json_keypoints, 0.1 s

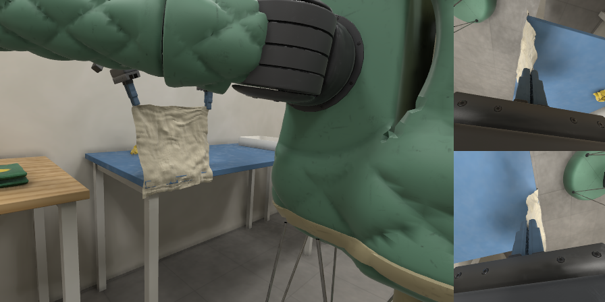R 719 -146 1070, -6 7 -100, -100 -2 6, 2. L 715 176 1069, -6 -35 -94, 100 0 -6, 2. Base. Camera -148 554 1040, 72 -68 -14, -68 -73 4
{"right": {"points": [726.6, -153.7, 1189.6, 729.9, -145.7, 1069.4, 708.2, -146.1, 1070.8]}, "left": {"points": [721.4, 218.2, 1181.7, 725.4, 176.4, 1068.7, 703.8, 176.3, 1070.1]}, "base": [0.0, 0.0, 0.000]}

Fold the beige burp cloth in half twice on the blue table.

{"right": {"points": [770.0, -154.2, 1176.6, 768.8, -146.2, 1056.4, 748.9, -146.6, 1058.3]}, "left": {"points": [764.1, 217.9, 1169.4, 764.2, 177.2, 1056.1, 744.3, 177.3, 1057.8]}}
